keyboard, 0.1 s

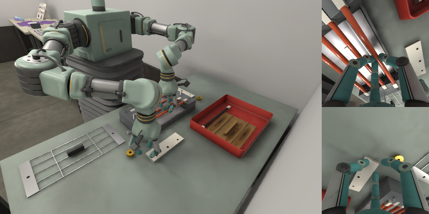R -35 474 398, 0 100 0, -69 0 72, 33, tips 0 -25 147, 22 12 146, -21 13 146. L 45 455 631, 5 100 -5, 69 -7 -72, 5, tips 0 17 147, 5 -5 146, -6 -5 146. Base. Camera 525, 2 58 82, 100 -3 0

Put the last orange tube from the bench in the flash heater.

L> f2 x1
